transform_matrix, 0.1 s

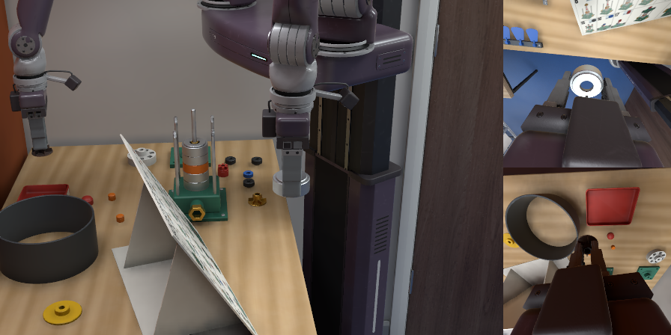R 477 -294 208, 0 1 -100, -36 -93 -1, 17. L 266 331 319, 0 0 -100, -57 -82 0, 59. Base. Camera 901 1185 855, -49 -75 -44, -83 55 -1
right matrix: 0.933 -0.360 0.000 0.477 -0.360 -0.933 0.013 -0.294 -0.005 -0.012 -1.000 0.208; gripper: 0.017
left matrix: 0.819 -0.574 0.002 0.266 -0.574 -0.819 0.001 0.331 0.001 -0.002 -1.000 0.319; gripper: 0.059
base: 0.000 0.000 0.000

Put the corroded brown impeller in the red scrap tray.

right matrix: 0.932 -0.362 0.004 0.472 -0.362 -0.932 0.007 -0.327 0.002 -0.008 -1.000 0.169; gripper: 0.000
left matrix: 0.819 -0.574 0.000 0.266 -0.574 -0.819 0.001 0.331 0.000 -0.001 -1.000 0.319; gripper: 0.049
